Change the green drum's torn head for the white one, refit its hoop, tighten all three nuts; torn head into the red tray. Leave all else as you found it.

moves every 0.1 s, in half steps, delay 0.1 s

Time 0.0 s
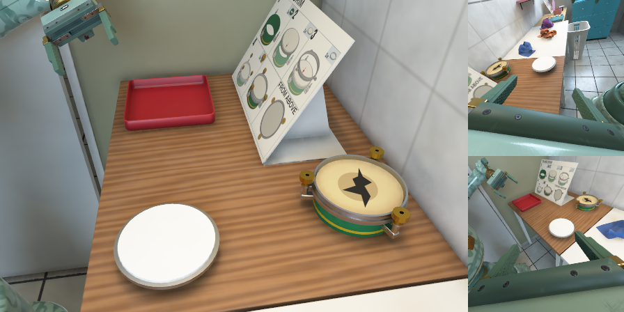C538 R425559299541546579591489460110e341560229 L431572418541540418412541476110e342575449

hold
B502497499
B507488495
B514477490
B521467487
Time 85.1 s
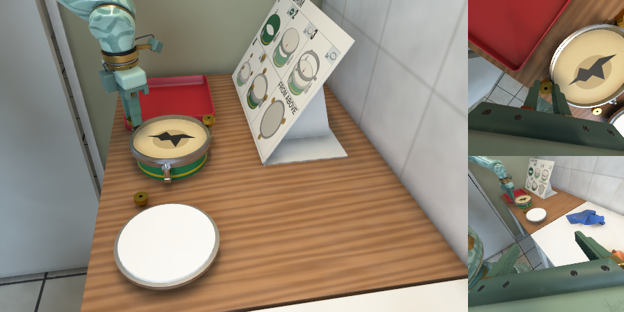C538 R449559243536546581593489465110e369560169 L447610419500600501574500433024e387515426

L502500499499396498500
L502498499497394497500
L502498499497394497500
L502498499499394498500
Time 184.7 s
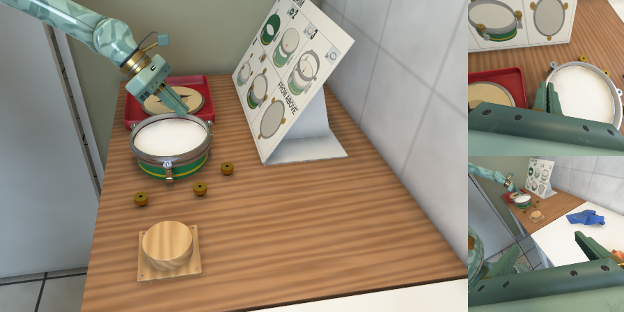C538 R449559243536546581593489465110e369561169 L475610427566573485476501403003e378531424

hold
L499502498
hold
hold
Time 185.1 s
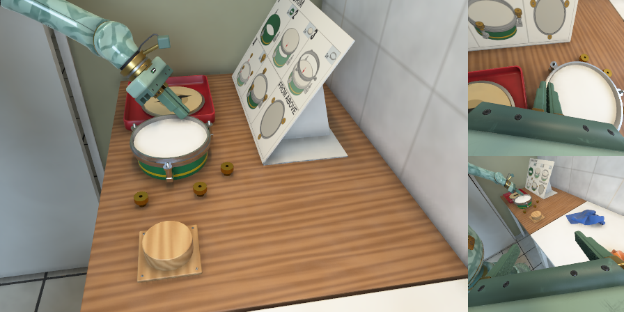C538 R449559243536546581593489465110e369561169 L475611427566573485476501403003e378532424

L500500500500500500511
hold
hold
L500490500
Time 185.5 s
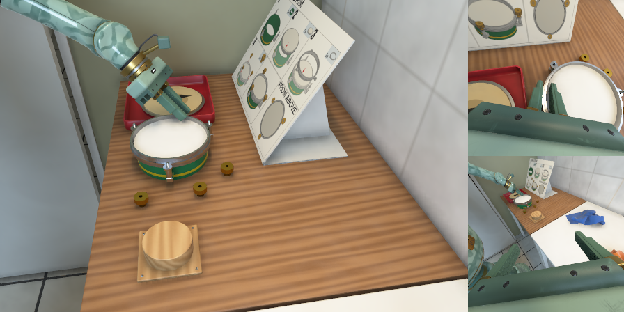C538 R449559243536546581593489465110e369561169 L475611427566573485476501403014e378532424

L500480500
L500462500494492505500
L501448502485480513500
L518456503478472521500
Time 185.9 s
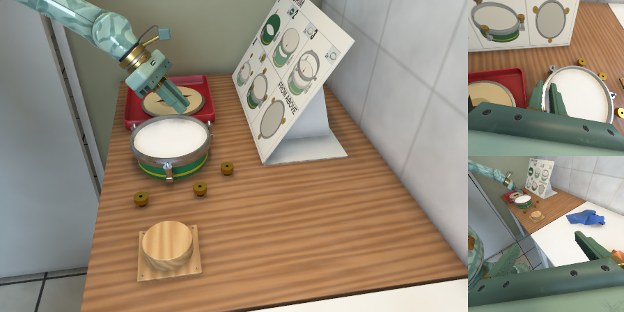C538 R449559243536546581593489465110e369561169 L475604427564575486484495401014e380523426

L545480507480468526500
L563494511481464531500
L574500509482460535500
L575504490485456538500
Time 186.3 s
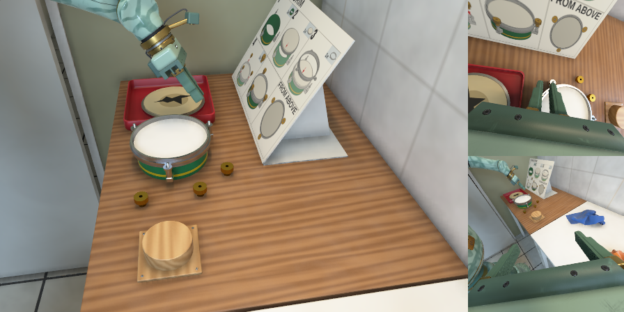C538 R449559243536546581593489465110e369561169 L487602430549587489513480403014e392534421

L557506453487454541500
L535510425490452539500
L517512414495450535500
L511512409497448534500
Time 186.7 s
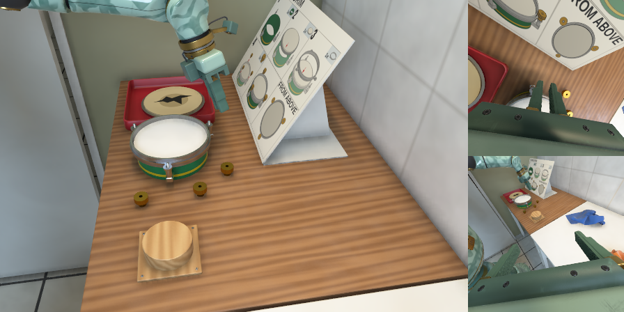C538 R449559243536546581593489465110e369561169 L496604416525597494552482417014e411538411

L508512406498448533500
L506510412500452528500
L504508429501460523500
L502504452501472517500
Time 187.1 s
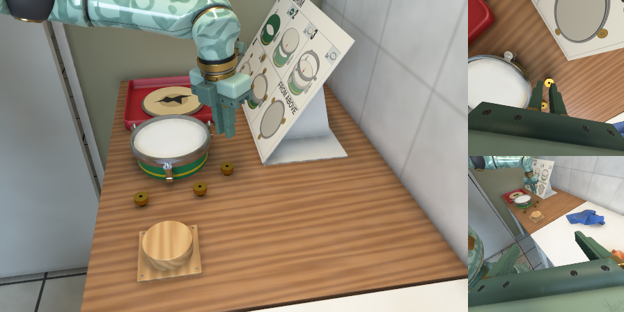C538 R449559243536546581593489465110e369561169 L497606397504600499581496441014e424539401

L501502476
hold
L499500498500500500500
hold
hold
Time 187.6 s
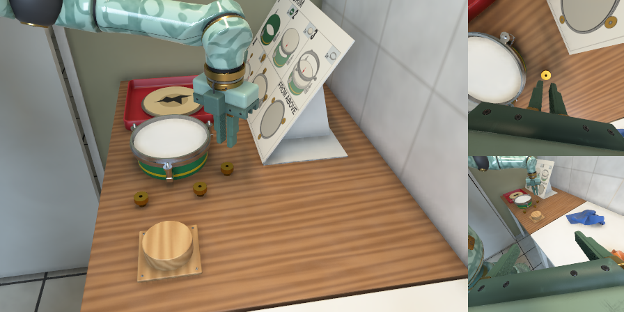C538 R449559243536546581593489465110e369561169 L497607394500600500584500446014e426539398

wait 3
L498500501
hold
L500500500
hold
hold
L500510500500500500522
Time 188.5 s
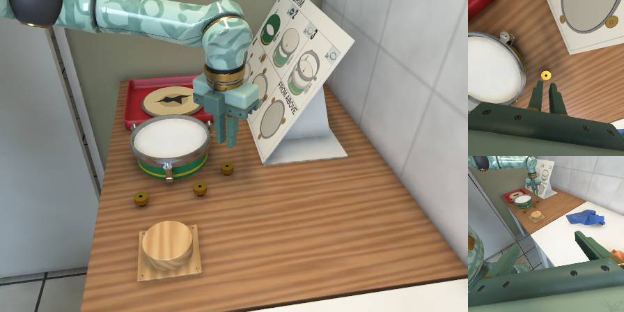C538 R449559243536546581593489465110e369561169 L497607394500600500584500446014e426539398

L498520501
L498530501
L500534500
L500536500
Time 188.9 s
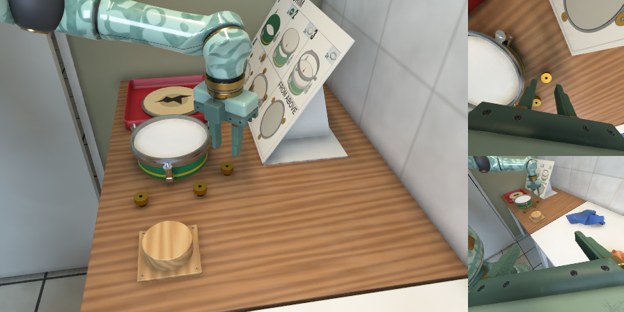C538 R449559243536546581593489465110e369561169 L498613394500600500584500446036e427542395

L500534500
L499532498
L500530500
L500524500
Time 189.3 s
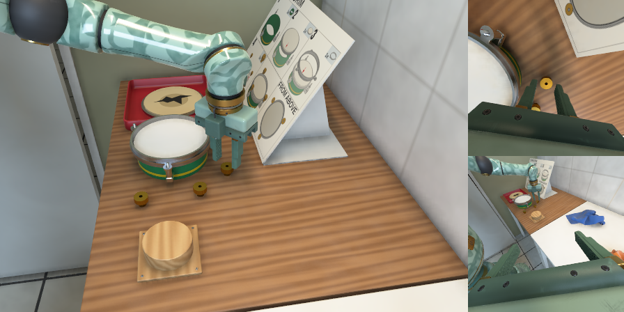C538 R449559243536546581593489465110e369561169 L498621394500600500584500446036e428545392

L498518501
hold
L500502500
hold
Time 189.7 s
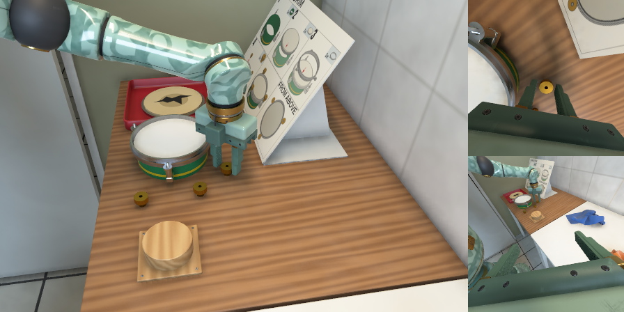C538 R449559243536546581593489465110e369561169 L498623395500600500584500446036e429545390

hold
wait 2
L497498500500500500479
hold
L500500500
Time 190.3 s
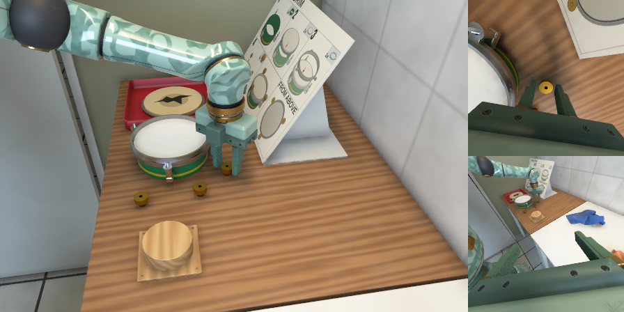C538 R449559243536546581593489465110e369561169 L497623394500600500584500446025e429546390

hold
L500492500
L500476500
L500462500500478500500
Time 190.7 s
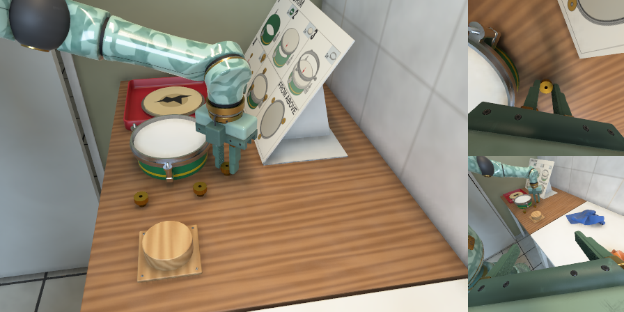C538 R449559243536546581593489465110e369561169 L498622394500600500584500446024e428545392

L500452500500440500500
L498446501500416500500
L498442501499410498500e495476525
L496446511497410500500e493470526
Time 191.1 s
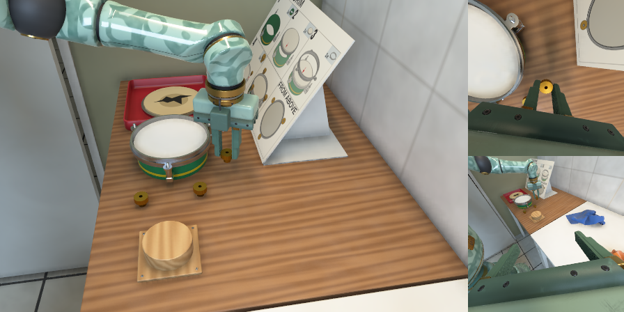C538 R449559243536546581593489465110e369561169 L498611395500600501599500489024e426541397

L489450524497408500500
L485462538499408498500
L479476551500408500500
L477486555498408501500e482488522
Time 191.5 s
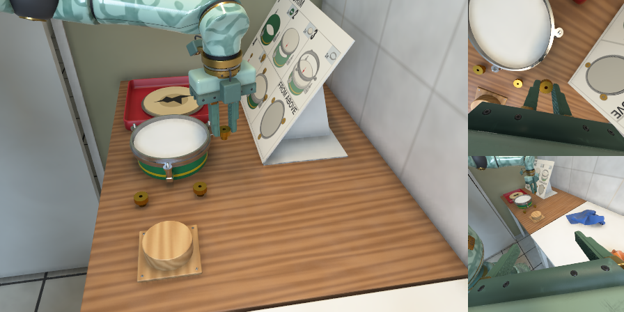C538 R449559243536546581593489465110e369561169 L495602401501600500583499556024e423537403

L477490557499408498500
L477490560500408500500
L476490559500410500500
L479492551500420500500
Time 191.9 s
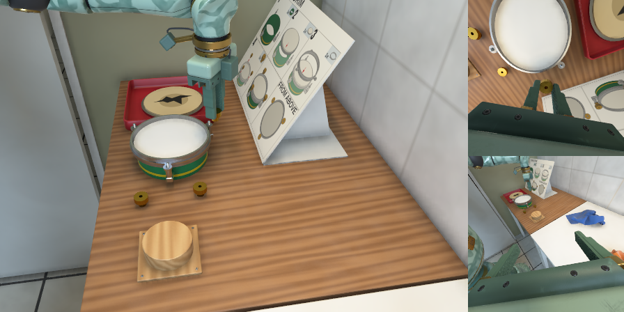C538 R449559243536546581593489465110e369561169 L490599414500600500527500596024e419536407

L485494541502434499500
L490496526500458500500
L495498512500482500500
hold
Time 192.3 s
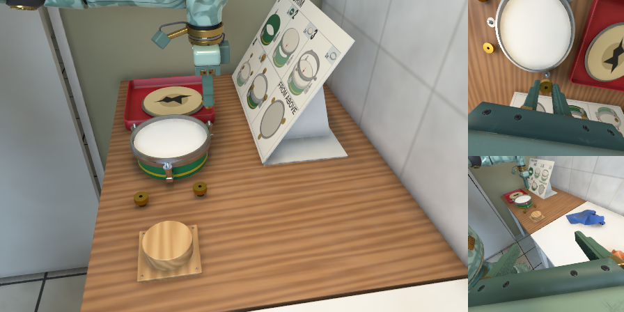C538 R449559243536546581593489465110e369561169 L488598422500600500485500599024e417536408

hold
hold
hold
L500510500
L500524500
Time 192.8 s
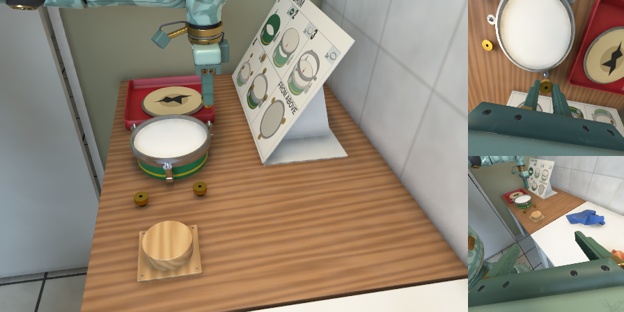C538 R449559243536546581593489465110e369561169 L488599422500600500485500599024e417536408

L500530500
L500530500
L498524501
L498514501
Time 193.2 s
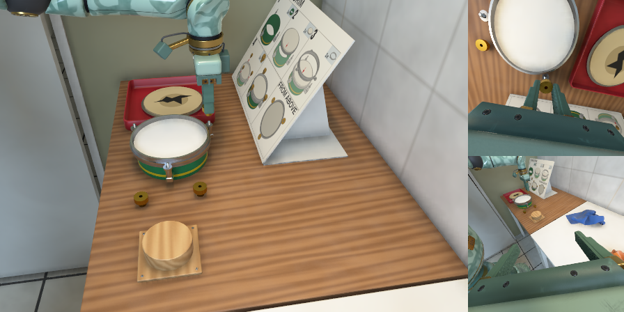C538 R449559243536546581593489465110e369561169 L488605422500600500485500599024e418539406

L500506500
hold
hold
hold
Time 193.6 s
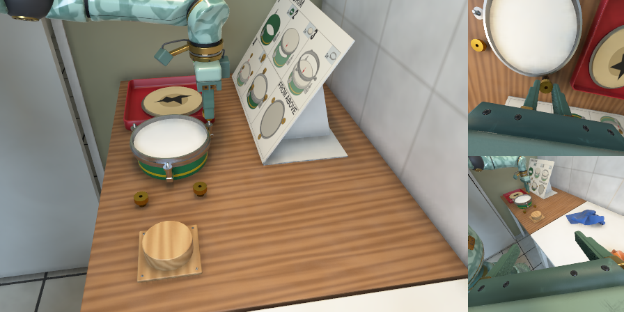C538 R449559243536546581593489465110e369561169 L488607422500600500485500599024e418539405

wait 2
L500504500
L500506500
L499506498
L499506498
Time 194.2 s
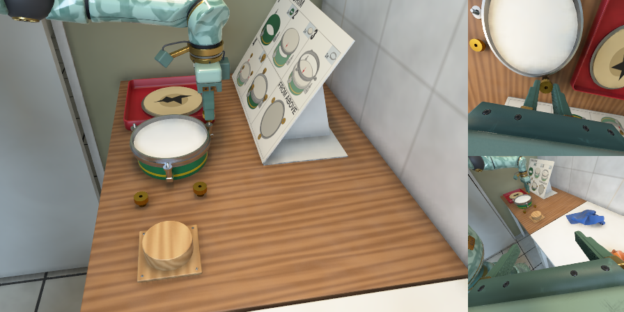C538 R449559243536546581593489465110e369561169 L488608422500600500485500599024e419540405

L500506500
L500506500
L500506500
L500506500
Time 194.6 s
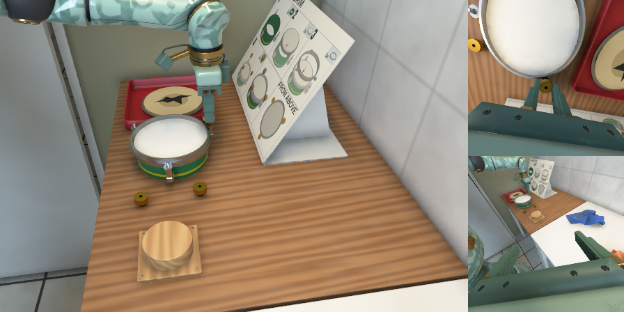C538 R449559243536546581593489465110e369561169 L488609422500600500485500599024e419540404

hold
L500500500
hold
hold
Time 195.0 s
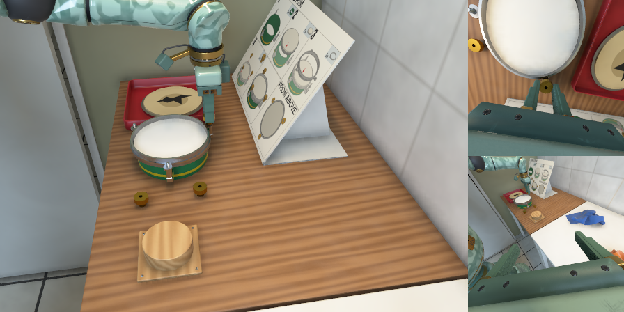C538 R449559243536546581593489465110e369561169 L488609422500600500485500599024e419540404

hold
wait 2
L500500500500544500500
L500500500500590500500
L500500500501606502500
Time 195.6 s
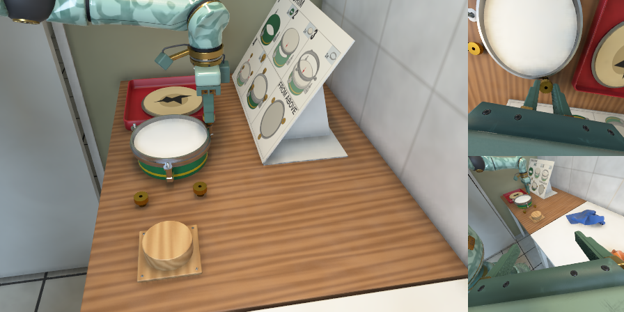C538 R449559243536546581593489465110e369561169 L488609422500600500508500600024e419539405

L498500501501604502500
L498500501501604502500
L498500501501604502500
L498500501501604502500
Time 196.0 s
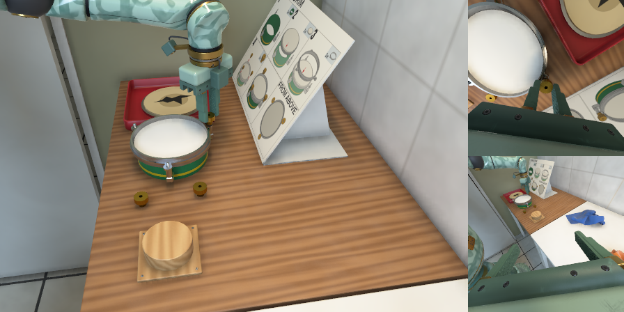C538 R449559243536546581593489465110e369561169 L488609421500600500578500563024e419537406

L498500501501604502500
L498500501501608502500
L500500503501606502500
L500500503501604502500
